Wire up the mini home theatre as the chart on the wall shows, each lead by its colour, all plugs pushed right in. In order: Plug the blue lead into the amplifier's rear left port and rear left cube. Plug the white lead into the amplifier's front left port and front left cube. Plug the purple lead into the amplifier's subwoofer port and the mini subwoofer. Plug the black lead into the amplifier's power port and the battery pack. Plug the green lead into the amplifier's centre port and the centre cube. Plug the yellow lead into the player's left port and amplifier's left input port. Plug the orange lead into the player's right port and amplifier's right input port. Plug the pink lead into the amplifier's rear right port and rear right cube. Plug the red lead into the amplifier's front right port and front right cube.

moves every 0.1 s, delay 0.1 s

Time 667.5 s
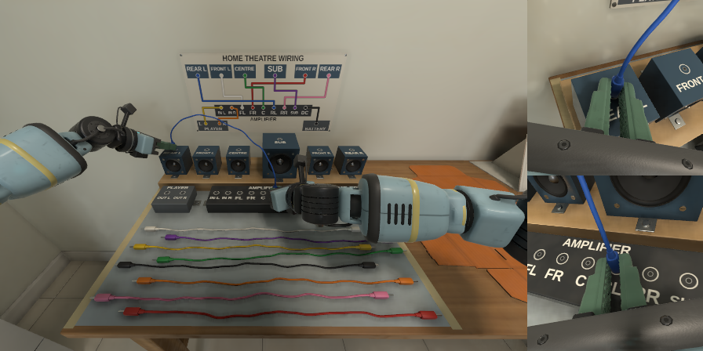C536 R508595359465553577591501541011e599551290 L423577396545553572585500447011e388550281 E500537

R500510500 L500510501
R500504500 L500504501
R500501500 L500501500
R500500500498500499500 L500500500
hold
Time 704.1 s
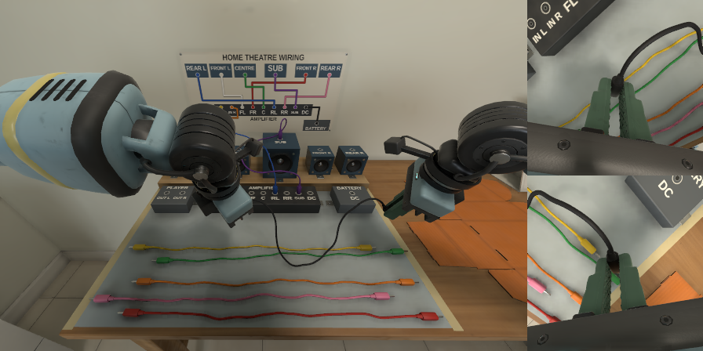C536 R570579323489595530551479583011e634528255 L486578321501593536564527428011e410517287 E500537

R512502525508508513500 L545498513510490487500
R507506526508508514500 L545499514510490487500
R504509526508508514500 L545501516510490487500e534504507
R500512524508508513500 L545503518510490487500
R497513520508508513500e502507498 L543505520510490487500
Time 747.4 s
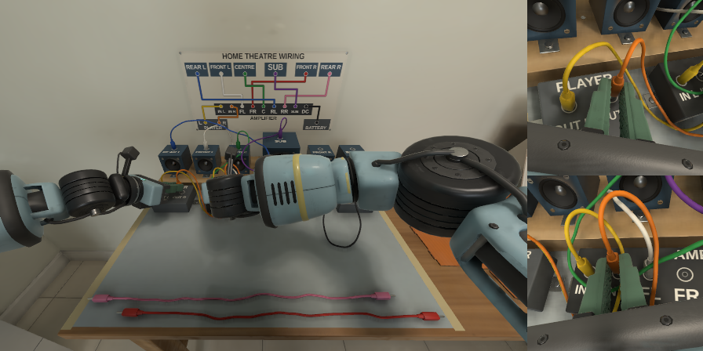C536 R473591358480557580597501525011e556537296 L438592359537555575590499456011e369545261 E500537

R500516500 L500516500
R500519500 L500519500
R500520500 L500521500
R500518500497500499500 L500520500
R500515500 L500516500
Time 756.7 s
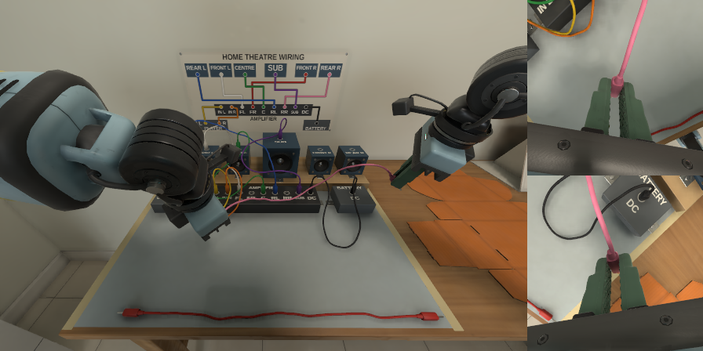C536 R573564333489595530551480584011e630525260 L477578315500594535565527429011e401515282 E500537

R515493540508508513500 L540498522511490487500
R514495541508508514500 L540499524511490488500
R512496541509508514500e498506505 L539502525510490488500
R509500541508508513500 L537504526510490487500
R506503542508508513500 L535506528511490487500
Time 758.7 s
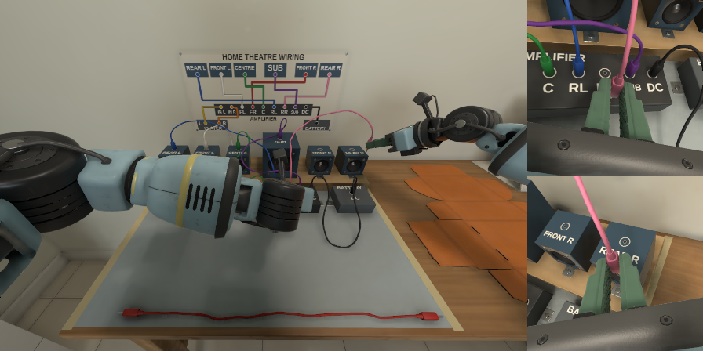C536 R579568381457557569585500553011e627541269 L518587349520558579597499476011e433536296 E500537

R489503529 L499503523e504500500
R491504527 L500503521501500501500e504501500
R495505518 L500503513e505505501
R498507508 L500506506e503506501
R499506503 L500505502e500502500
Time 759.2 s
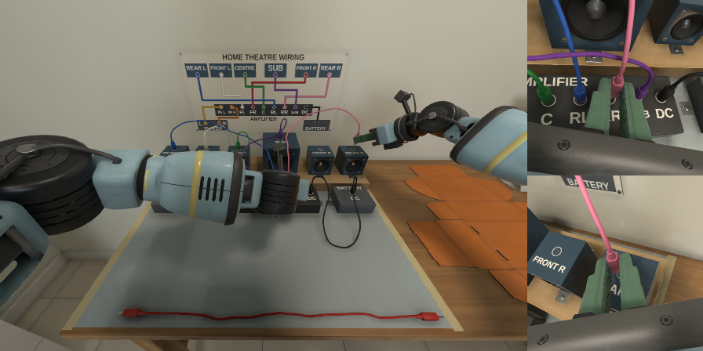C536 R575570394456557569585501553011e615543280 L518588359519557580597501476011e435538296 E500537

R500507501 L500506500
R500505500 L500504500
hold
hold
hold
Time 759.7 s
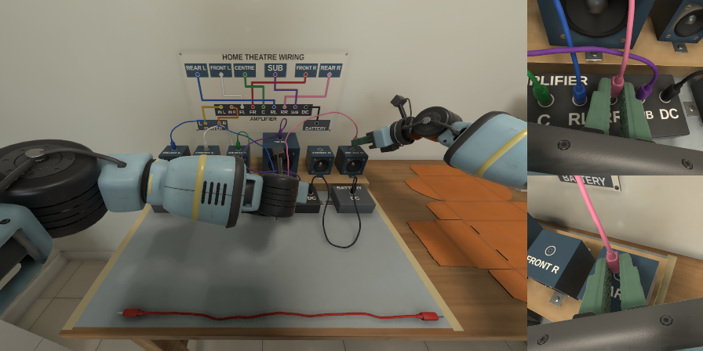C536 R575573395456556570585501553011e614545280 L518591360519557580597501476011e436539296 E500537

hold
hold
hold
R501501500 L500502500
R501503500 L500504500
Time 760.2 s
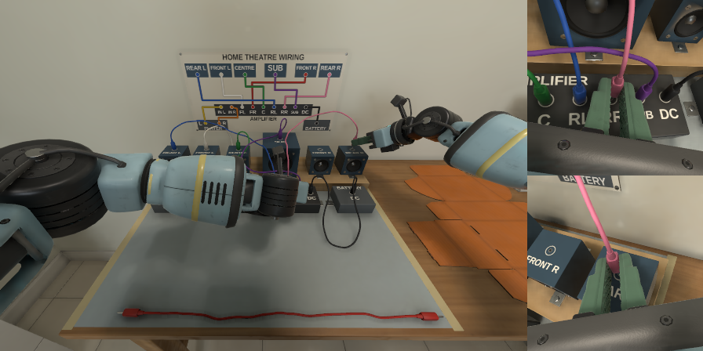C536 R575573395456556570585501553011e614545280 L518590360519557580597501476011e436539297 E500537

R500505500 L500505500
R500506500 L500506500
R500510500 L500511500
R500516500 L500516500
R500520500 L500519501
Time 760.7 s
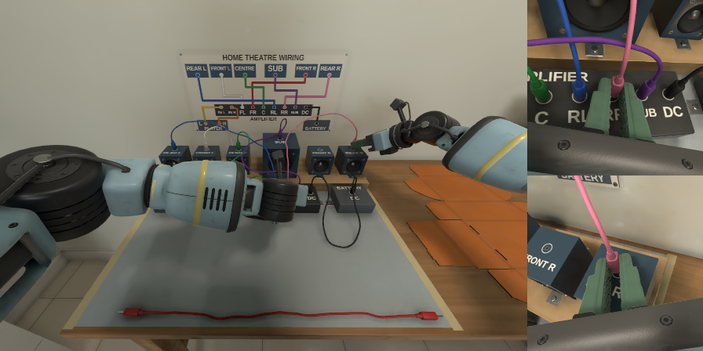C536 R575575395456555571585500553011e615546280 L518594360519556581597501476011e436541297 E500537

R500521500 L500520501
R500521500 L500517501
R500515501
R500509501 L500509501
R500503501 L500503501
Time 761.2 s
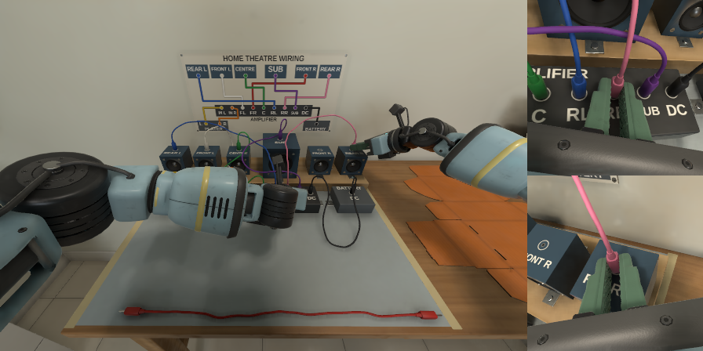C536 R575577395456554572585500553011e615548281 L518595361520554582597501476011e436543298 E500537

R500501500 L500501500e501495500
R500499500 L500499500e502495500
hold
hold
hold
hold
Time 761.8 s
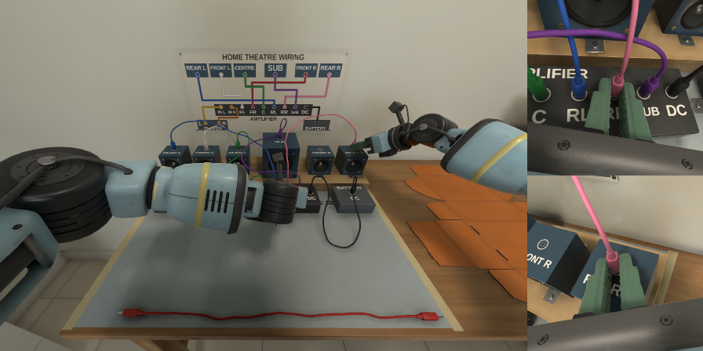C536 R575577395456556570585501553011e614547280 L518595360519557580597501476011e436541297 E500537

hold
R500498499
hold
hold
R500499499501500500510 L500498499500500499510
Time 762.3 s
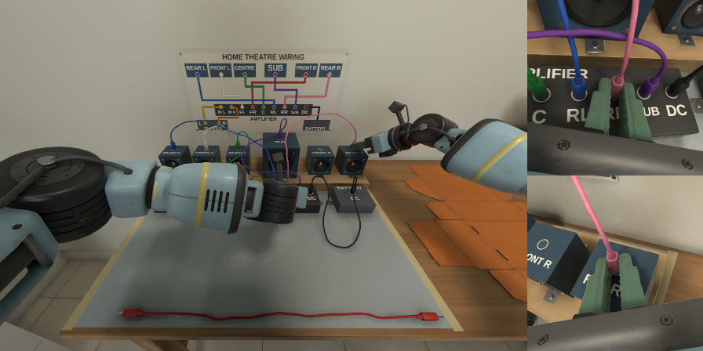C536 R575577394456556570585501553011e615547280 L518595360519557580597501476011e436541297 E500537

R500500499501500500508 L500498499500500499508
hold
R501501500
R502499498 L499499498
R503497494 L498497495
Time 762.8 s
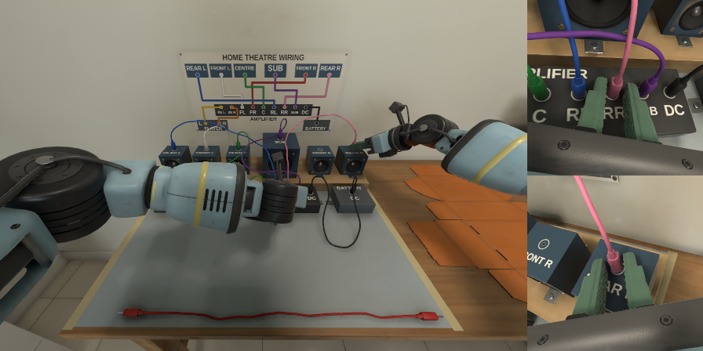C536 R575576394456556570585500553019e615547280 L518594360520557580597500476019e436541297 E500537

R506492488 L496493489
R508489482499499499500e516489487 L494490484500500501500
R510487474496497495500 L491488478496504506500
R511486467494494490504 L486487472492508510504e484473496
R511486462493492487500 L482486468491510512500
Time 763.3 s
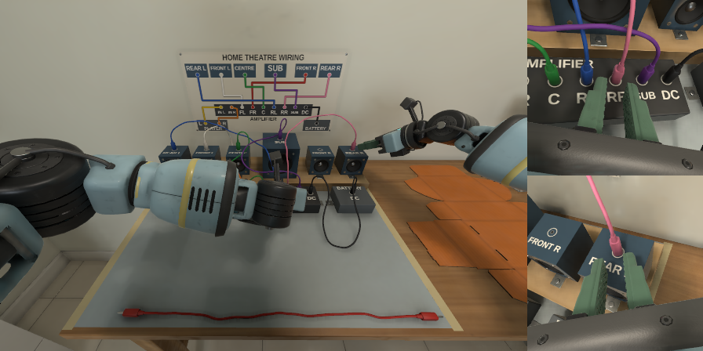C536 R579572386457559568584499554019e622542274 L515590353519559578596503474019e431537296 E500537

R509487460492492487500 L479488466490510513500
R508490459491493487500 L477490466490510513500
R507493458491493486500 L475491467490510513500e480477490
R505496457492492486500 L474493468490509513500e480477489
R503499456492492487500 L472495469489509513500
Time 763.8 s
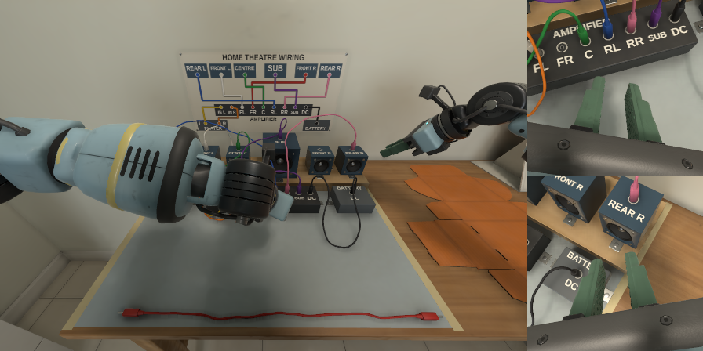C536 R584566364466577553574487566023e631534263 L504583335517576563587518455023e420523292 E500537

R501502456491492487500e509490483 L470496470489510513500
R499505457491492487500 L469498471490510512500
R498507457492492486500 L468500472490510512500
R498509457492493486500 L468500473490510513500
R496510458491493487500 L467501474489509513500e483492489
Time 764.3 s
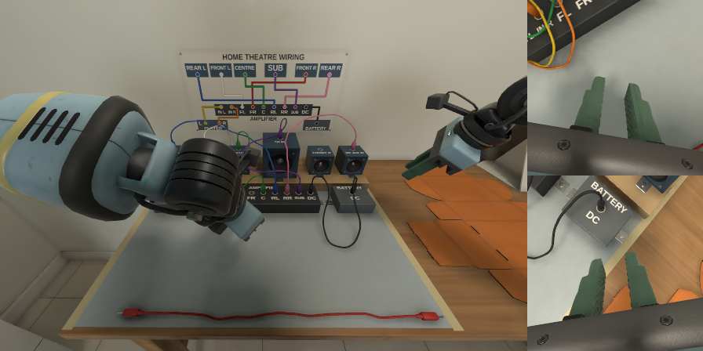C536 R585567340481591538559480578023e636530254 L487581318507589545572526436023e408516285 E500537

R495511459491492487500 L466502475489509513500e484493489
R495513459491492487500 L465503476490510513500e484495489
R495514459492493486500 L465503476490510513500e484496489
R494514459492493486500 L465504477490509513500
R494515460491493487500 L466505477490509513500
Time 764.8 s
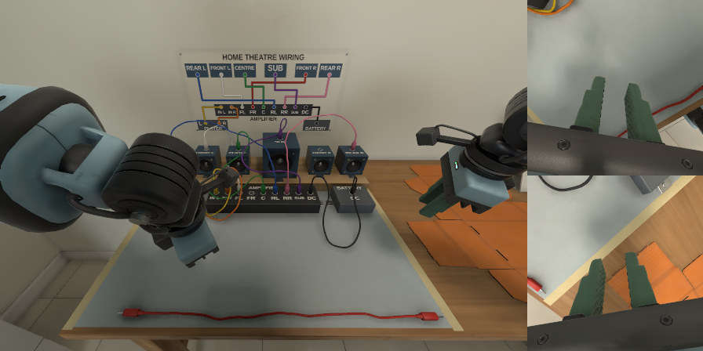C536 R583573317501597523542479588023e638530250 L469582304492596528552528420023e399512279 E500537

R494517461491492487500 L466506477490510513500
R494518461492492487500e494495507 L466508478490510513500
R494520462492493487500 L467510478490509513500
R494521464492493487500 L468512479490509512500e492503495
R494524467491493486500 L471516482490509512500
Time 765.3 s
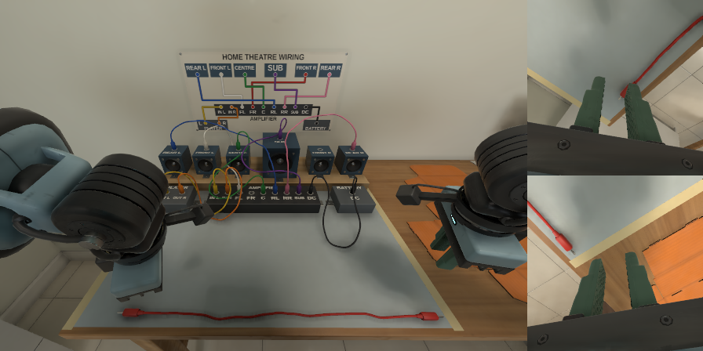C536 R581582296524597511524483596023e636528253 L450586292472595513530521407023e391514275 E500537

R495525471491493486500 L476519485490509513500
R497525480492493487500 L484519489490509513500
R498522488492493487500 L491517494490509512500
R499516494492492487500e474494528 L496513498490510512500
R499509498493493488500e474488524 L499509500491509511500
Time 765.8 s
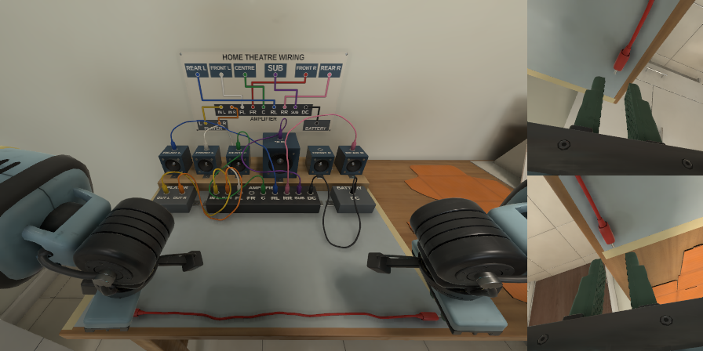C536 R579595282547588502508494600023e627530267 L439596284452588502510507401023e394518279 E500537

R499504500496496493500e484492514 L500504500495505507500
hold
hold
hold
hold
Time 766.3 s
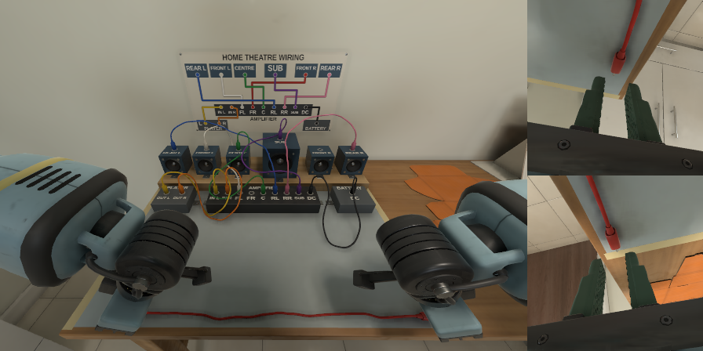C536 R578598282557582500501500600023e620527273 L438598284443582499501499400023e400519283 E500537

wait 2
L500501500
R500501501
hold
R500500500
hold
R500503500 L500503500
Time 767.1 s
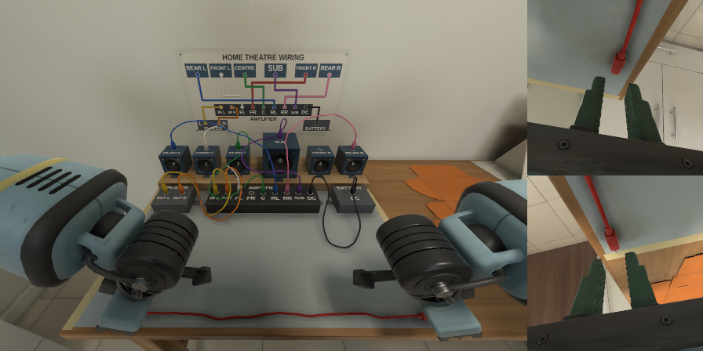C536 R578598282557582500501500600023e620527273 L438598284443582499501500400023e400519283 E500537

R500508500500499500500 L499509500500501500500
R500511500 L499512501
R500512500 L500512500
R500511501 L500511500
R500508500 L500508500
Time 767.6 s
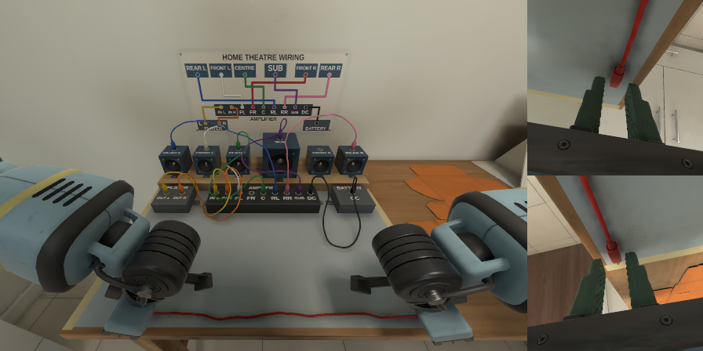C536 R579603282557582500500500600023e619529274 L438603284443582499500500400023e401522284 E500537

R500506500 L500505500
L500503500
R500501500 L500502500
hold
hold
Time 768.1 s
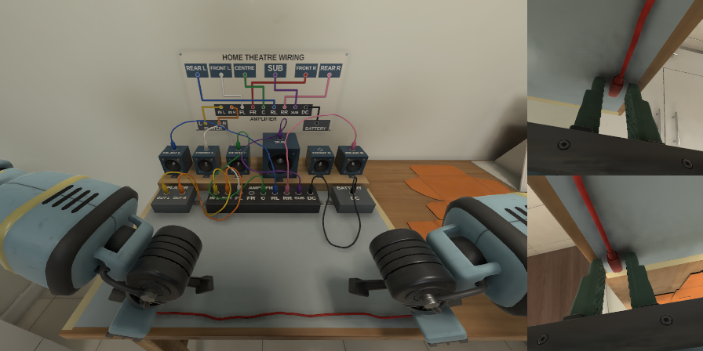C536 R578605282557582500500500600023e619531275 L438606284443582500500500400023e401524285 E500537

R500500500500499500477 L500500500500500500477
hold
hold
hold
R500499500 L500499500
R499496500 L500497500
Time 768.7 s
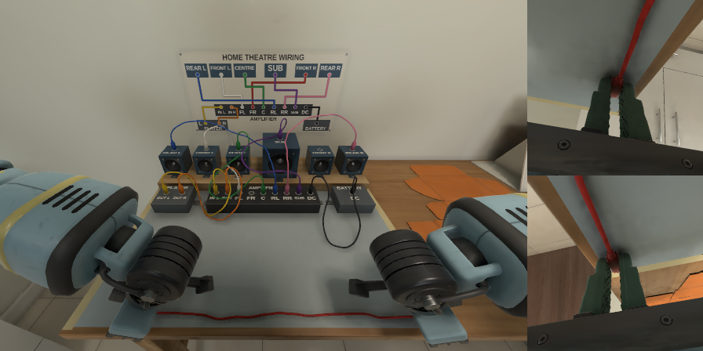C536 R578605282557582501499500600011e619531275 L438606284443582500500500400011e401524285 E500537

R498491501500501501500 L501494500501499499500e501494498
R497482503503504506500 L502490500504496495500e491490492
R495474506506506511500 L504485501508492490500e480488485
R493467509507507513500e518484476 L507479503510490487500
R491463514508508513500e515484478 L510475506510490487500
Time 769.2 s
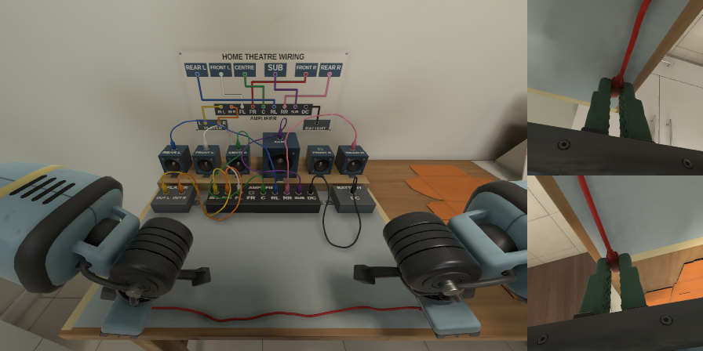C536 R577597283549587502504496600011e623527270 L439601284449586502507506400011e397520281 E500537

R490463520508508514500e513488480 L514473509509490488500
R491465524507508514500e509491484 L518472512509490488500
R492469529507508514500e505494489 L521475516510490487500
R492474534508508513500e504496493 L523479519510490487500
R492478538508507513500 L524483523510490488500e499504502
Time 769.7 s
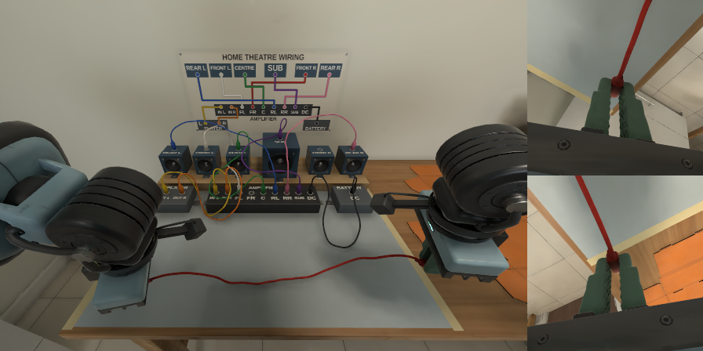C536 R572578295526596509522485596011e629521260 L448587290471595511529520406011e390514274 E500537

R493482540508507514500 L525487526510490487500e501512506
R493485542508508514500 L525490527509490487500e503508506
R493486542508508513500 L525491528510490487500e506502505
R494487542509507513500 L525493528510490487500e506501505
R494489543509508514500 L525494528510490487500
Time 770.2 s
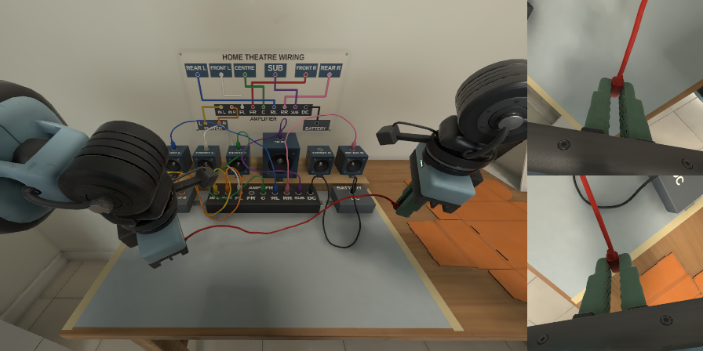C536 R567568317503598520541480589011e629521261 L461579304490596525552527419011e392516276 E500537

R494490544508508514500 L525495529510490487500
R494491544508507513500 L525497529510490487500
R494493544508507513500 L525498530510490487500
R493494544508508514500e493504510 L524499530511491487500
R492496544509508514500 L523502531511490488500
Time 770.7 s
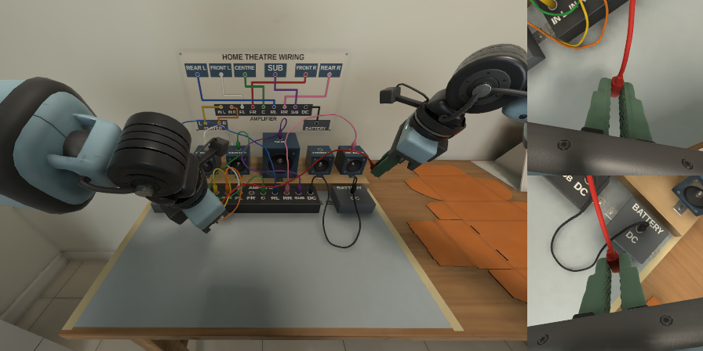C536 R564563341482592535558481579011e626524266 L475577321506590543573525436011e397519281 E500537

R491498544509508513500 L522505532510490488500e513510511
R490500544508508513500 L520508532510490487500e511513510
R488503544508508514500 L518511532510490487500e510517510
R487508543508508514500 L515513529510490487500
R487511540509508514500 L511513525511490487500
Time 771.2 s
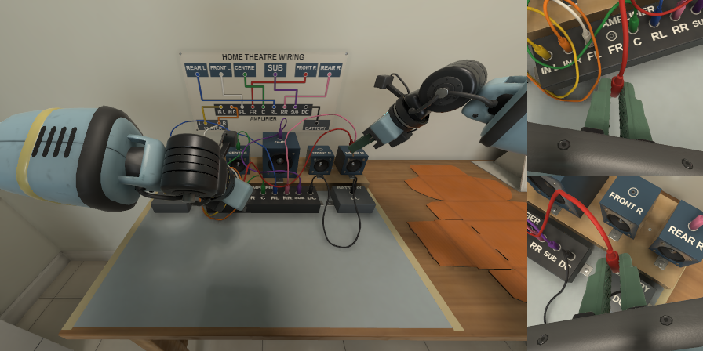C536 R558561365466578552573488567011e620528273 L487580338516577561588517456011e404525287 E500537

R487514533509508513500 L508513520511490487500
R487514525508507513500e496510505 L505511516510490488500e505517505
R490511517506506511500e497511504 L503507510508492490500e505511503
R494508509504504508500 L502504505506495493500
R497506503503502504500 L501504502503497497500
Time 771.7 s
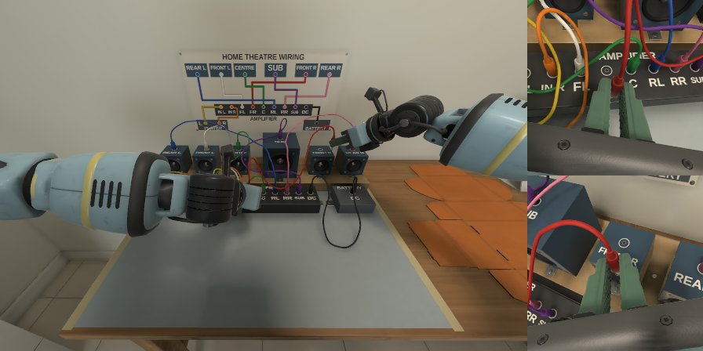C536 R552567382457561567584499555011e616536279 L491586348520560577597502474011e407536290 E500537

hold
R499501500500500500500 L500500500500500500500
R499500500
hold
hold
